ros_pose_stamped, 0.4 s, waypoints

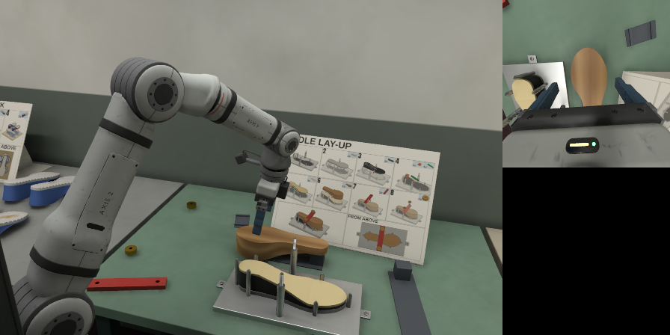R 457 -357 114, 7 16 -98, 97 -24 3, 110. Base. Camera -472 -333 631, 93 1 -38, 2 -100 2
pose: {position: {x: 0.4572, y: -0.3574, z: 0.1136}, orientation: {x: -0.784, y: -0.614, z: -0.077, w: 0.045}}
gripper: {position: 0.1097}
base: {forward: 0.0000, left: 0.0000, turn_left: 0.000}

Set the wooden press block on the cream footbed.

pose: {position: {x: 0.4652, y: -0.3552, z: 0.0976}, orientation: {x: -0.783, y: -0.614, z: -0.083, w: 0.062}}
